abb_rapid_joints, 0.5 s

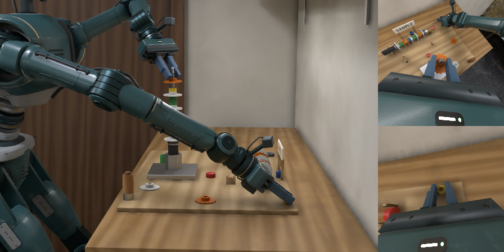R joints 75 20 -117 36 -110 10 43, 758 -259 30, 79 8 -61, 10 -99 0, 21. L joints 121 36 -108 123 -102 45 52, 447 8 309, 49 -49 -72, -71 -70 -1, 23. Torso joints 359. Base. Camera 609 -1625 453, -7 98 -18, 100 7 0
T_ROB_R: MoveAbsJ [75.3,20.5,-117.3,36.1,-109.7,10.1,43.4], vmax, fine, tool0;
T_ROB_R: g_MoveTo 20.6;
T_ROB_L: MoveAbsJ [121.2,36.4,-108.3,122.8,-102.2,45.3,51.5], vmax, fine, tool0;
T_ROB_L: g_MoveTo 23.1;
Set_torso [359.2];
Set_base [0.0,0.0,0.0];

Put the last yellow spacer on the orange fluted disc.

T_ROB_R: MoveAbsJ [75.3,20.4,-117.4,36.0,-109.4,10.1,43.1], vmax, fine, tool0;
T_ROB_R: g_MoveTo 0.3;
T_ROB_L: MoveAbsJ [119.0,36.3,-109.3,123.7,-106.5,44.6,54.0], vmax, fine, tool0;
T_ROB_L: g_MoveTo 36.6;
Set_base [0.0,-0.1,0.0];
